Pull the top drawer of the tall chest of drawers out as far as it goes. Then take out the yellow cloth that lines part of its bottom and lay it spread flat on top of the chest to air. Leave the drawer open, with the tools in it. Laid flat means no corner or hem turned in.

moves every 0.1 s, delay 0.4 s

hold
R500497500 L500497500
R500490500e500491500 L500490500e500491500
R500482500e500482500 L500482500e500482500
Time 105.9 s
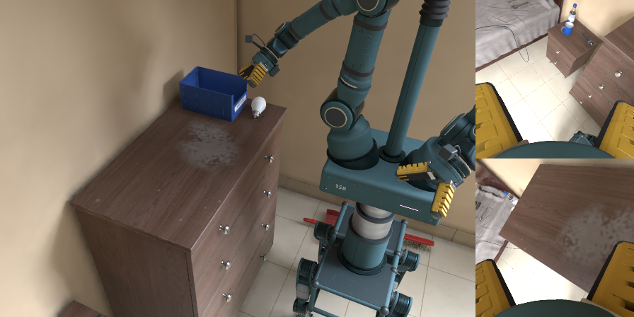C541 R506681556431563465480530593087e589601526 L598675419425561474467500594087e692606480

R500477500e500476500 L500477500e500476500
R500480500e499477501 L500479500e499477499
R500486500e498483502 L500485500e499483499
hold
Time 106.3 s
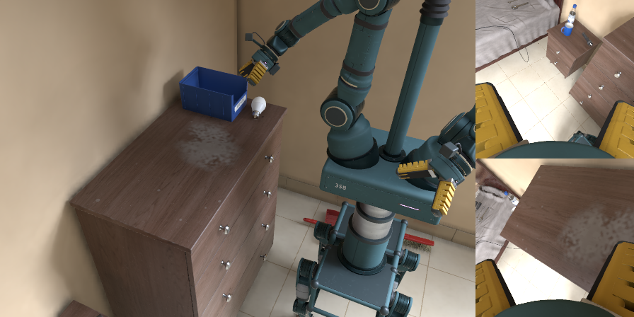C541 R506678556431563465480530593087e589600526 L598672419425560474467500594087e692605480

hold
hold
hold
hold
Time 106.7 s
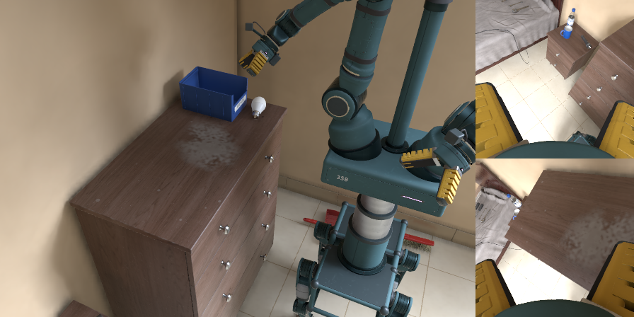C541 R506671556431563465480530593087e589591526 L598664419425561474467500594087e692596480

L493505503499501500500
L486512505498503501500
L482516506498503501500
L481517506497503501500
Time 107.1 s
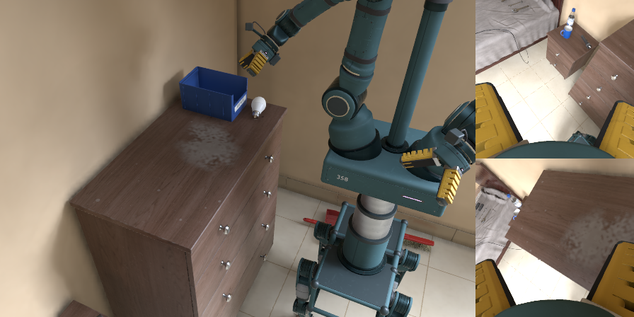C541 R506671556431563465480530593087e589591526 L598665419425561474467500594087e692596480

L482517507497504501500
L481518508497504501500
L479519508497504501500
L478519508497504501500
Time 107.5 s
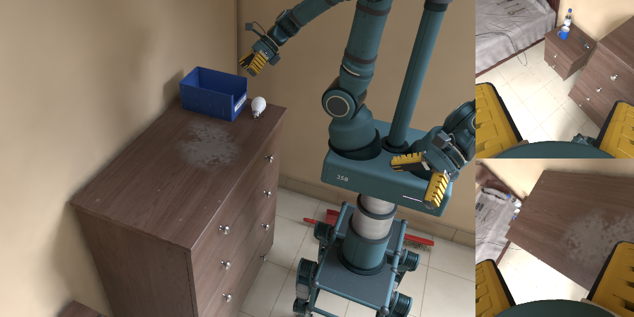C541 R506671556431563465480530593087e589591526 L593669420424559475470502595087e689596476

L477520508496504501500e468499486
L473525509495505501500e456500486
L466530512494506501500
L462535514494507502500
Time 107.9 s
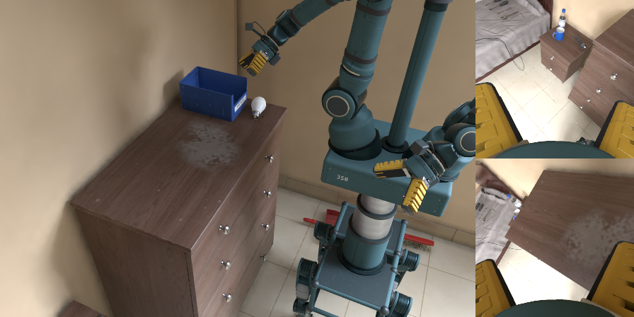C541 R506671556431563465480530593087e589591526 L584677424421558477476506597087e680595469

L462536515494507502500
L463537517494507502500
L465536519494507502500
L465537520494508502500
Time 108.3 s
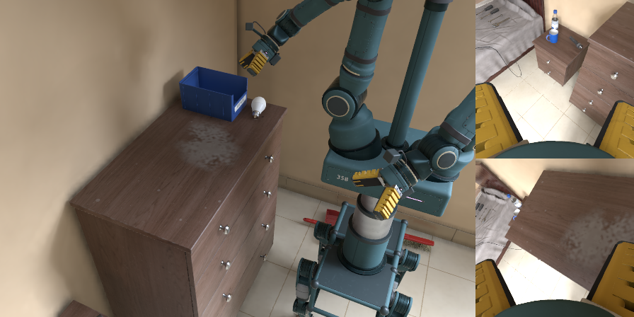C541 R506671556431563465480530593087e589591526 L572688428419555479483512598087e663595463

L465538521494508502496
L467537521494508502500
L468538523494508502494
L468538524494508501500
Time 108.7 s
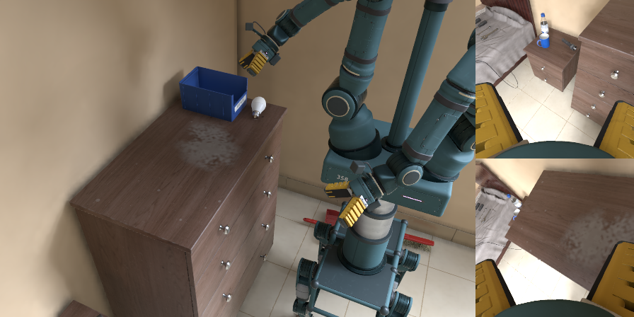C541 R506671556431563465480530593087e589591526 L557703436416551483493520598087e636601459

L469538524494508501500
L469539525494508502497
L471538525494508502494
L471538526494508502500
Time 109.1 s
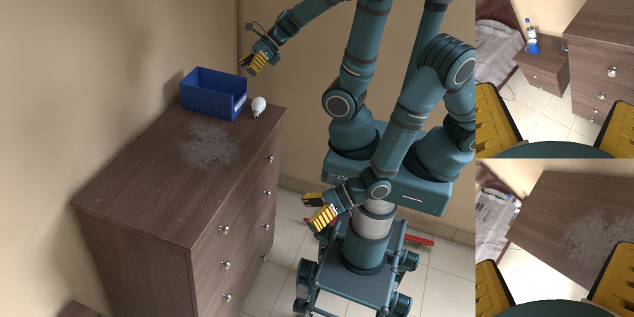C541 R506671556431563465480530593087e589591526 L543719444413548489504529596082e612613460

L472538525494507502497
L473538526494508502500
L472539527494508501496
L472539527494508501500
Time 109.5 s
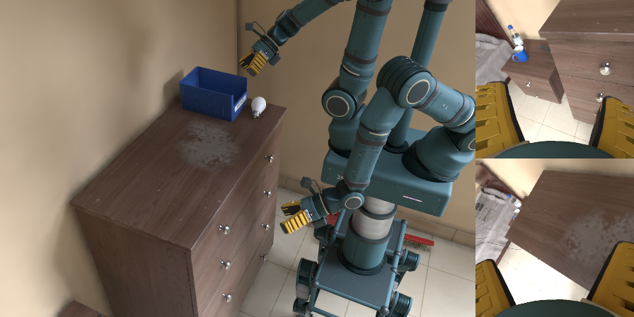C541 R506671556431563465480530593087e589591526 L531735455411545495514537592076e594629464

L472539527494508502496
L473538526494508502500
L472539527494508501496
L475534524495507501500
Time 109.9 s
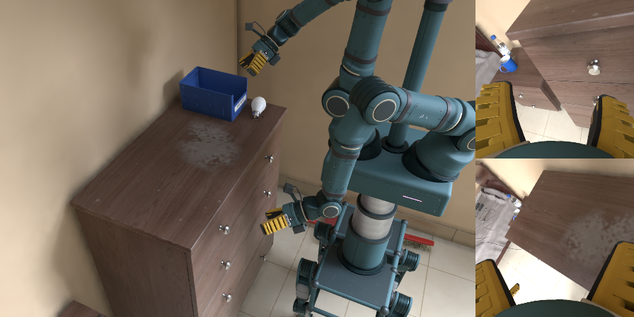C541 R506671556431563465480530593087e589591526 L519751466410543501523546586072e582645470

L479529520495506501500
L485521514496504501500
L491513509498503500500e497515510
L496505504
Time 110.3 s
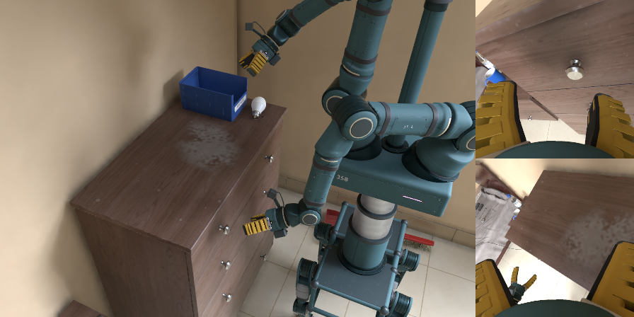C541 R506671556431563465480530593087e589591526 L508767477409541508531553579067e575663478

hold
hold
L490503501
L481508503
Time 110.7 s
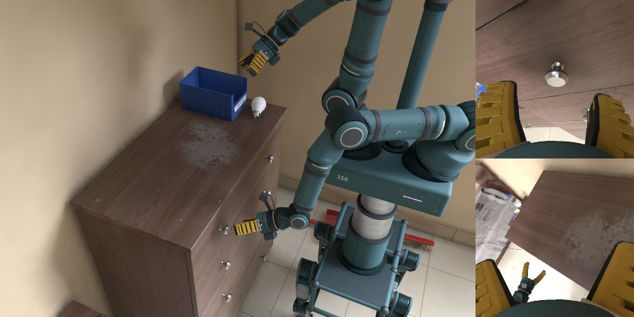C541 R506671556431563465480530593087e589591526 L502775482409541511535557574067e572674483

L474511504
L474511504
L475509504500500501500
L480508503
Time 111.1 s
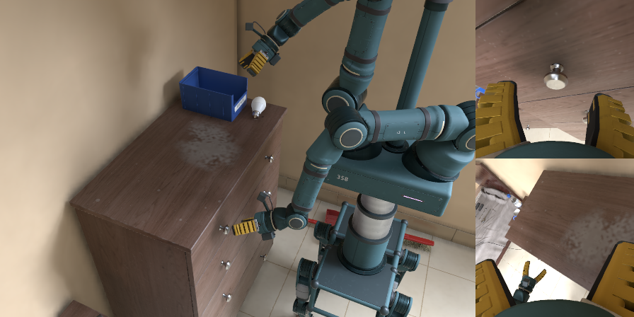C541 R506671556431563465480530593087e589590526 L500776483409541511535557574067e572675483

L489505501
L496502500
hold
L500500500500500500460
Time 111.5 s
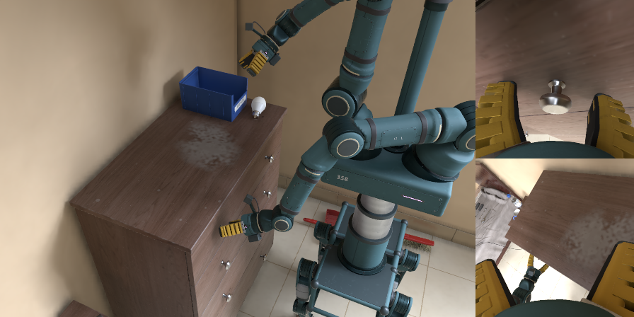C541 R506671556431563465480530593087e589591526 L490780484409540512535557574067e572684484

L500500500500500500460
L500500500500500500460
hold
L500500500500500500460
L498499500500500500460
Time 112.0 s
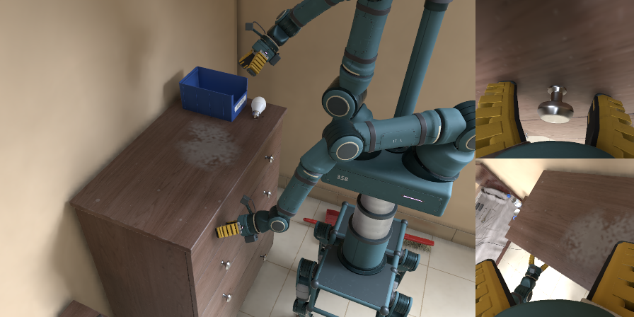C541 R506671556431563465480530593087e589590526 L488781485409540512535557574067e572687484

L498499499500499500470
hold
hold
hold
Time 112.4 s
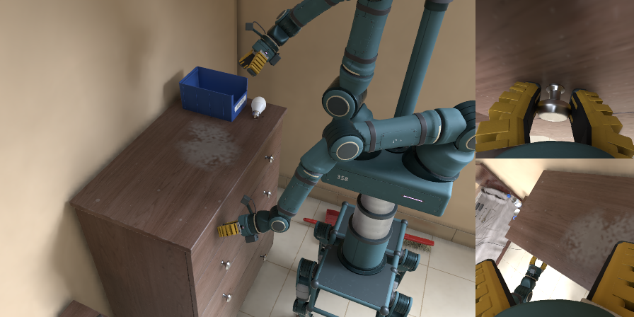C541 R506671556431563465480530593087e589591526 L488781485409540512535557574031e572687484

hold
hold
L505499497
L513499493
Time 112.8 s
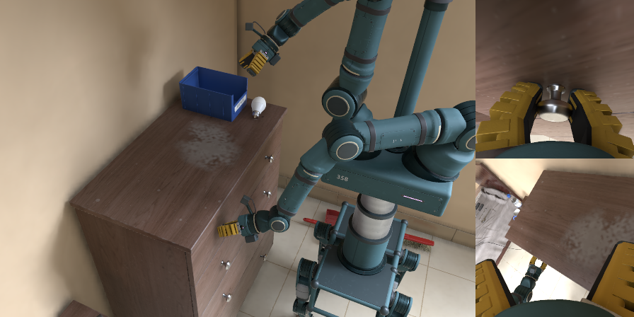C541 R506671556431563465480530593087e589591526 L488781485409541511535557574028e572687484

L527499487
L539499481e501483489
L547499477e502483489
L548500477
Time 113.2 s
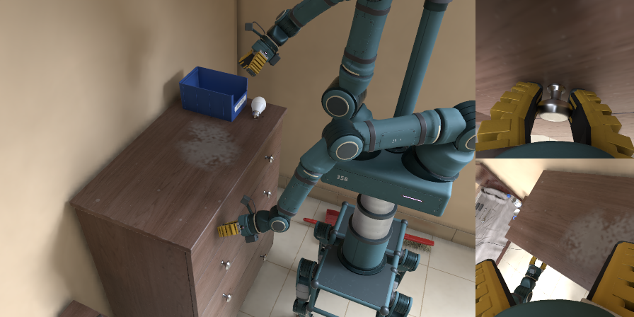C541 R505671556431563465480530593087e589591526 L488781485409540511535557574028e572687484

L549500477
L550500476
L551500476e504493482
L550500476e504494484
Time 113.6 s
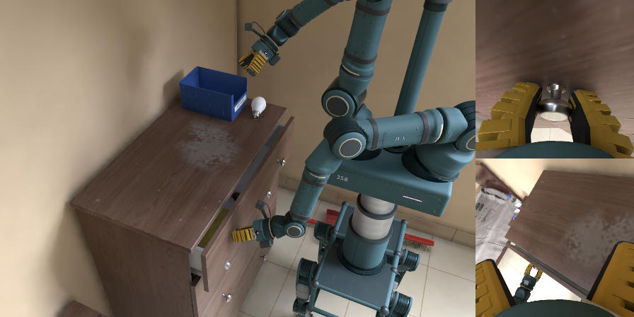C541 R506671556431563465480530593087e589591526 L502781478409540511534557575028e572682481

L549500477e505497482
L550500477e505499482
L551500476
L551500476
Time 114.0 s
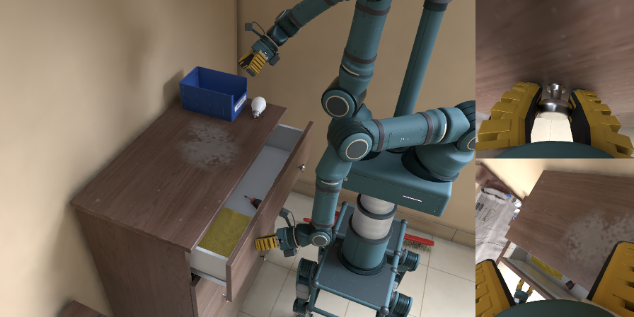C541 R506671556431563465480530593087e589590526 L520781469409540511534557574028e574678474

L551500477e507505479
L550500477e507508481
L544500480
L537500483
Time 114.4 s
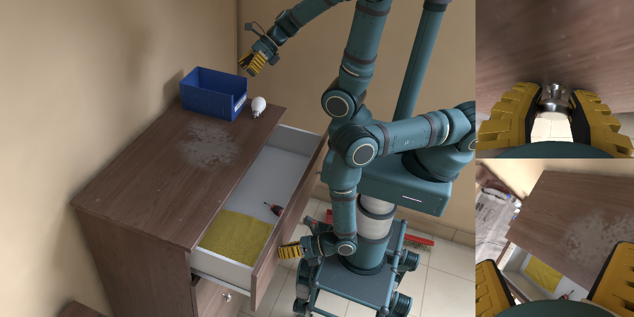C541 R506671556431563465480530593087e589591526 L538781461409540511535557574028e575678467

L528500488
L520500491
L513500494
hold
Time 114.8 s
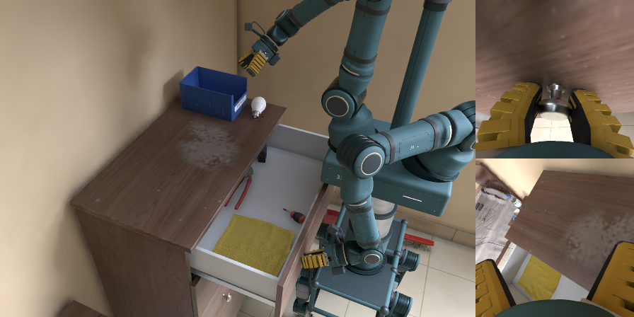C541 R506671556431563465480530593087e589591526 L555781453409540511534557574028e578680460

hold
hold
L507500497
L509500496
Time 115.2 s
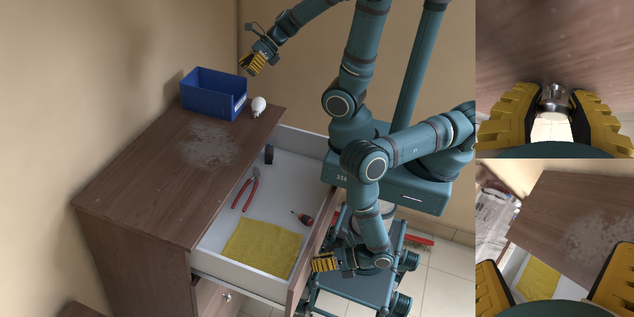C541 R506671556431563465480530593087e589591526 L560781450409540511534557574028e580682456

L511500496
L512500495
L512500495
L512500495
L512500495
L512500495
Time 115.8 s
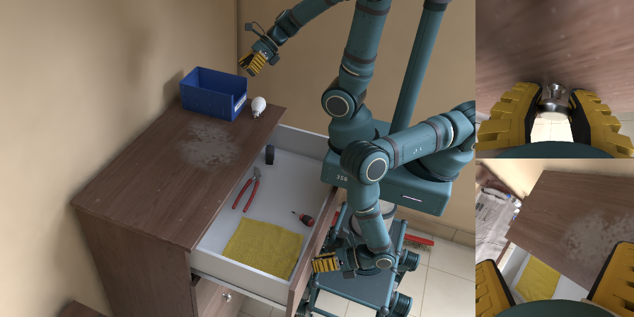C541 R506671556431563465480530593087e589591526 L561781450409540511534557574028e580682455

L512500495
L512500495e504500492
L512500495e505499490
L512500495e505501491
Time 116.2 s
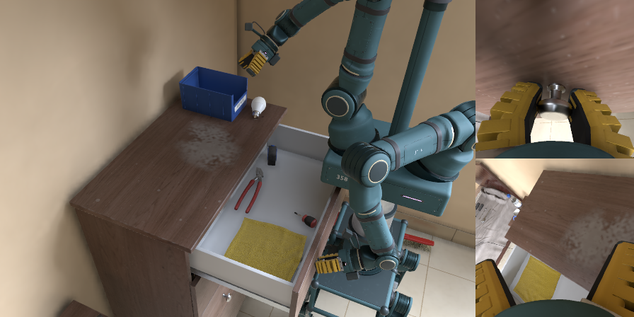C541 R506671556431563465480530593087e589591526 L564781449409540511534557574028e581682454

L512500495e505500491
L514500494e506500489
L501500500500500500500e499500502
hold
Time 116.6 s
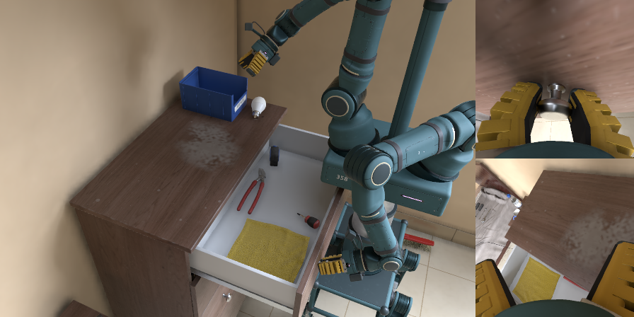C541 R506671556431563465480530593087e589590526 L566781448409540512535557574028e582683451

hold
hold
hold
hold
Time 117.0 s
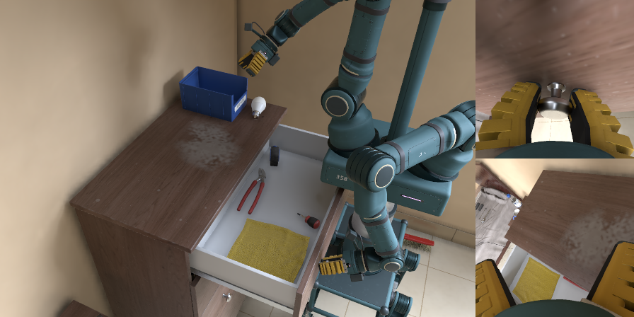C541 R506672556431563465480530593087e589591526 L566781448409540512534557574029e583682450

L501500500499500499528
hold
hold
L501500500500500500500
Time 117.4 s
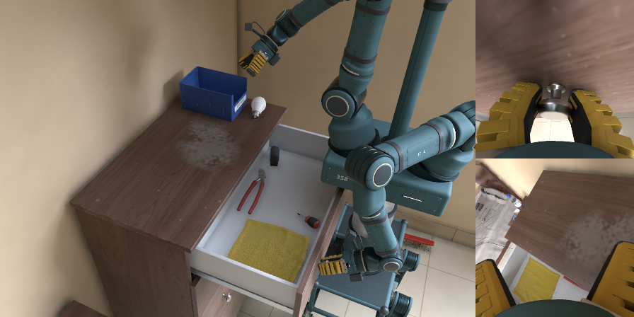C541 R506671556431563465480530593087e589590526 L566781448409540512535557574028e582683451

hold
hold
L500500500
hold
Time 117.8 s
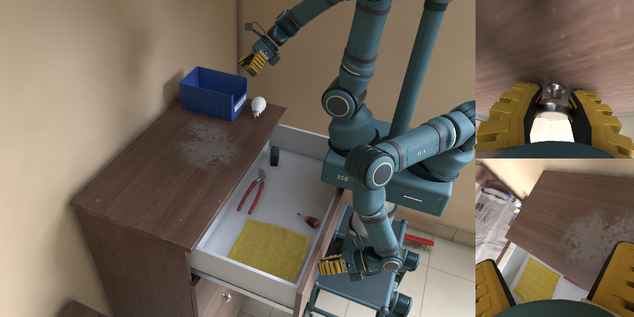C541 R506671556431563465480530593087e589590526 L566781448409541512535557574028e582682451

R496502498501499500500 L505498500
R489507494502498499500 L516493498
R478513488503496499500 L523485496501498498496e508486486
R468518483504494498500 L523476495505494495500e509472486
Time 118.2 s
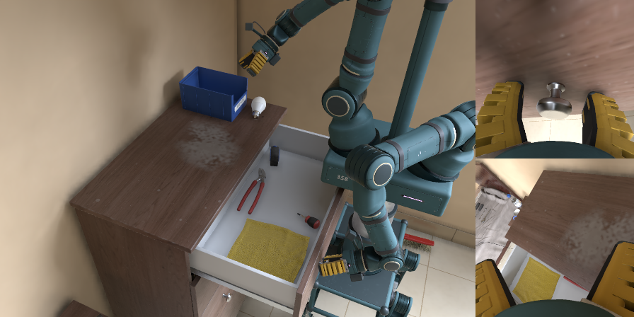C541 R506671556431563465480530593087e589590526 L566781448409541511535557574059e582682451

R464523478505492498500 L515470494508490493500e507460493
R467527473506491498500 L504469494509488491500
R474531466507491498494 L496471495510487490500
R483532462507491498500 L493472495510487489495
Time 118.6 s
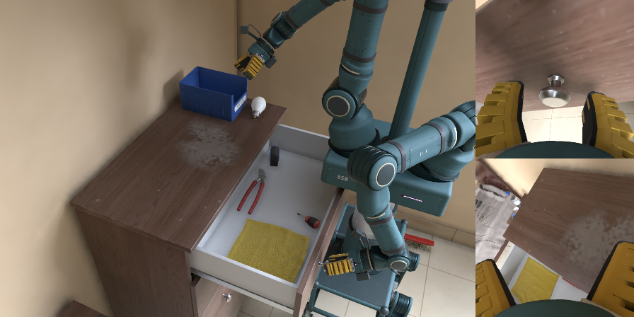C541 R501674554432564464477528593087e586590529 L572778447410541511535557575059e583680448

R491533459506491497489 L493473495510487489493
R496534458506491497500 L492472495510486489500
R500534457507491498484 L492472495510486489497
R503533457507491498500 L492472495510487490500e517452519
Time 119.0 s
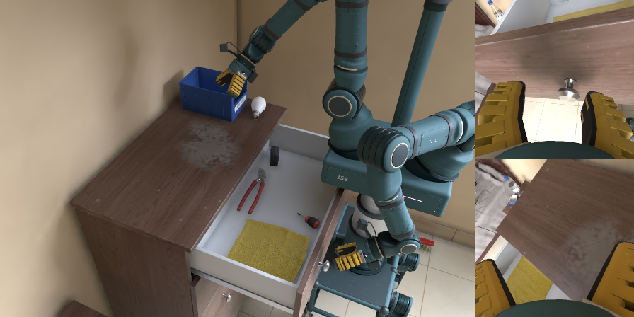C541 R488685543439570462467522592087e572591537 L575766444414551502528543586057e586662447

R505532458506491498494 L493474495509487490496e519456518
R505529462505492498500 L492477496508487491500e519463515
R506528464505493498493 L491480496508487491496e520468513
R506526466504493498500 L490483497507488493500
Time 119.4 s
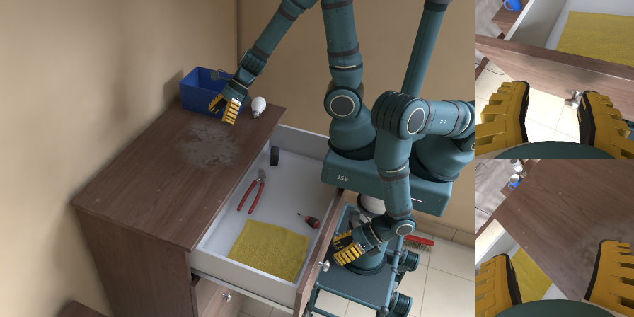C541 R485699526447575461456515589072e561593542 L572754442424564494515527595051e592641453

R507525467504493498500 L490486498506489493500
R506521471504494499493 L492489499506490494497
R505516478503496499500e480509487 L493492500504492496500
R504513484502497499500e486505482 L494495500503493497500
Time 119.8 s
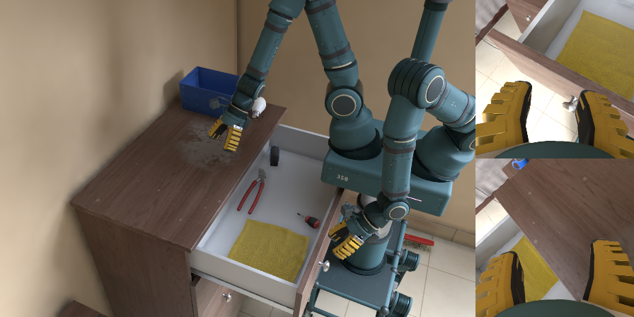C541 R487711510454580461446510584063e547598544 L568745441434575490500514599047e600625459

R503511485502497499500e490504478 L495497500502494498500
R503511486502497499500e492504478 L495497500502495498500e498498510
R503510486502498499500e493504479 L494497500502495498500e497497512
R503512484502497500492e491505475 L493497501502493497497e496498513
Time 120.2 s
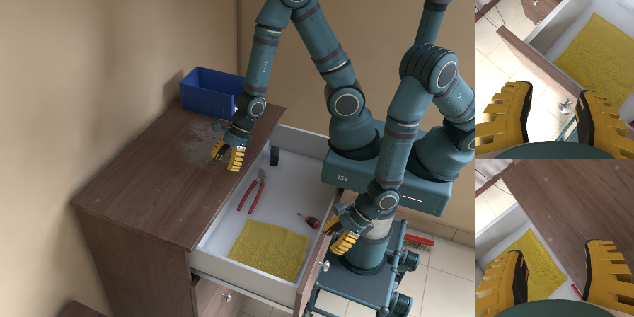C541 R489720498459583462440507580058e536603542 L565740440442580487486506599046e605618462

R505518475504495499500e489509463 L489498502503489496500e493499518
R507525466505493498487e487514449 L484499502504486496500e489501524
R508529461505493498500e490518443 L480502503504484496500e484506528
R508531459505492498494e493521441 L478505505504482496496e481510530
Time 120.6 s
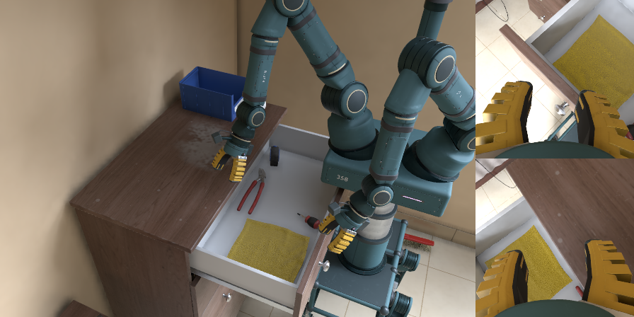C541 R491725492462585463437506577058e532605533 L563738440446583485478504598046e604617466

R508528463505493498500e499521446 L477509507503481497500e479514532
R507523470504494499497e503518454 L476511508502480497497e478518531
R505516479503496499500e504513468 L475513508501480497500e479520529
R503509487e503508481 L475513508501481497500e481520523
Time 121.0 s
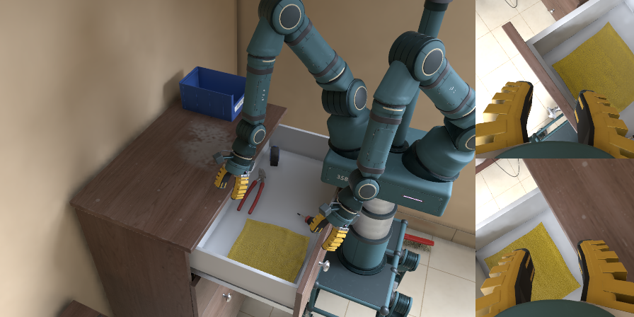C541 R493734480467588465430503572047e527610515 L557738441454586480461500592045e600618474

R501504495501499500500e502504491 L477512507501482498500
Re501501497 L479511506501484498500
L485508505501488498500
L490506504501492499500
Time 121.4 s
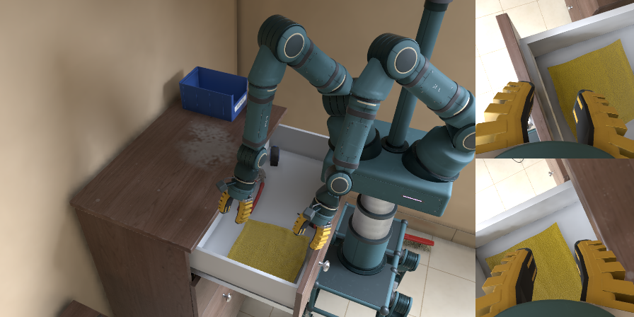C541 R496744467472590467424500566042e527618496 L547743444465589472437500578043e592624486

L496503502500496500500
R501500500
L500499500
hold
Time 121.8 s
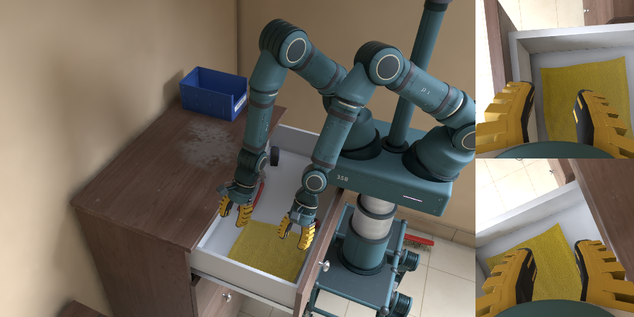C541 R496745466472591468424500565042e527619493 L538747447475591466421501562043e587631491

hold
hold
hold
Le501499493
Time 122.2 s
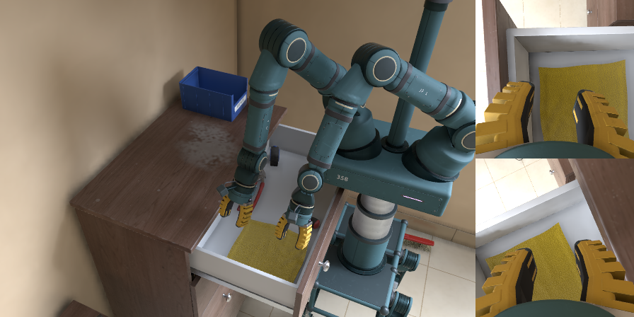C541 R496745466472591468424500565042e528619493 L537748447476591465419501559043e586633492

hold
Le502498489
hold
Le503498487
Le503498485
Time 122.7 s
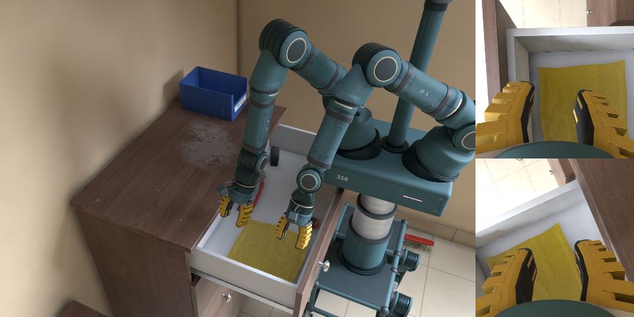C541 R496745466472591468424500565042e528619493 L537748447476591465419501559043e586632491

Le504497482
L500500500e504498480
Le506498476
Le507499471
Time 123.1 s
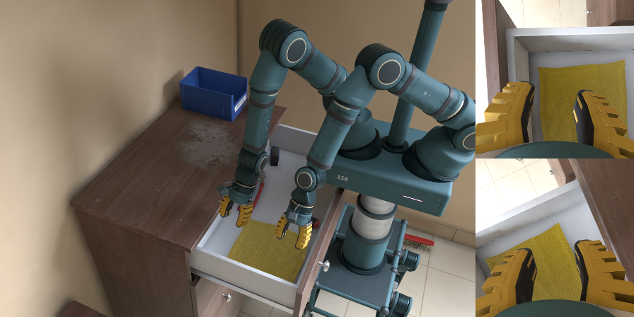C541 R496745466472591468424500565042e528619493 L537748447476591465419501559043e587631487

Le509500467
R500502499 L500501499e509503466
R499510497e498508491 L499509498e502509478
R498519495e497517480 L497518497e493515492
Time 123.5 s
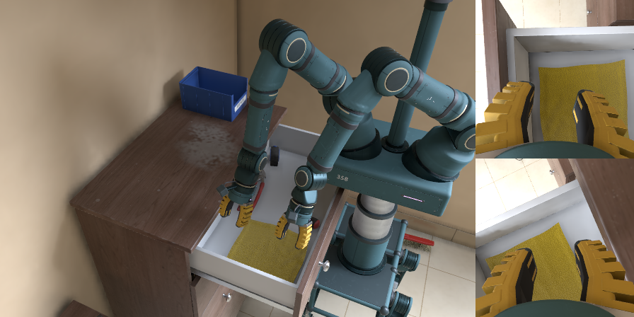C541 R496745466472591468424500565042e527619493 L537748447476591465419501559043e589630479

R497532493e497529466 L496530496501501500500e485523500
R497541491e500539456 L495538493
R498547490e503547452 L495543492500502500500
R498548490e501549460 L495544492e481537502
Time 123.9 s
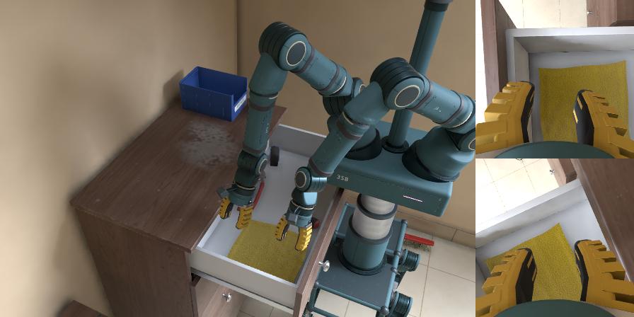C541 R496747465472591468424500565042e527620492 L537750447476591465419501559043e591631467

R498544491e497545473 L496540493500502501500e485535501
R498541493499500499500e495541481 L497538496
R498537496e495537486 L498535497
R499533497500500500500e496533489 L498532498
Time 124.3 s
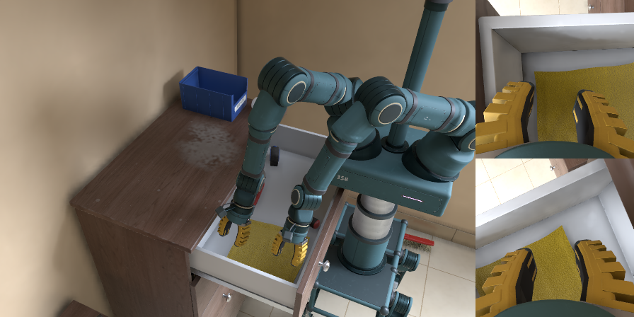C541 R495765461473591468424500565042e526635476 L535766444475591466420501560043e584644466

R500528499 L499528499e498526488
R501522500 L500522500e500521488
R500512500 L500512500
R500505500
